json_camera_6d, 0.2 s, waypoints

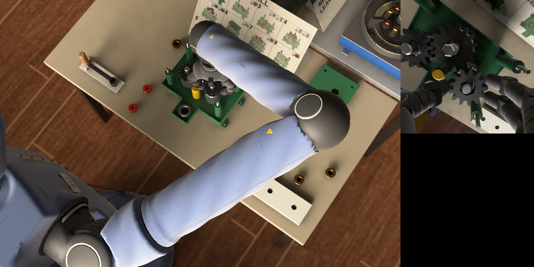R 40 -152 1653, 4 28 96, 100 6 -6, 52, tips 0 -37 176, 15 37 178, -15 37 178. Base. Camera 2509, -5 -27 -96
{"arm": {"position": [0.040, -0.152, 1.653], "rotation": [0.078, -0.958, 0.275, 0.996, 0.064, -0.059], "gripper": 0.052, "thumb": [0.000, -0.037, 0.176], "index": [0.015, 0.037, 0.178], "middle": [-0.015, 0.037, 0.178]}, "base": [0.000, 0.000, 0.000]}

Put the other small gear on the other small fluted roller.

{"arm": {"position": [0.039, -0.152, 1.656], "rotation": [0.078, -0.958, 0.275, 0.996, 0.064, -0.059], "gripper": 0.037, "thumb": [0.000, -0.017, 0.171], "index": [0.015, 0.021, 0.174], "middle": [-0.015, 0.021, 0.174]}, "base": [0.000, 0.001, 0.000]}
